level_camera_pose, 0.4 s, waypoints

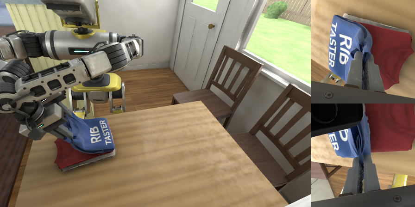R -302 457 448, 40 91 14, -83 42 -37, 5. L -259 457 348, 38 90 20, -84 42 -34, 5. Base. Camera 1395, 6 64 77, 100 -9 0
R425614362540591514417542463005 L435614337538590520416542466005 B500500500

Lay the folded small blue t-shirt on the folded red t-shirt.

R421618361540591514417542463000 L432618335538590520416543466000
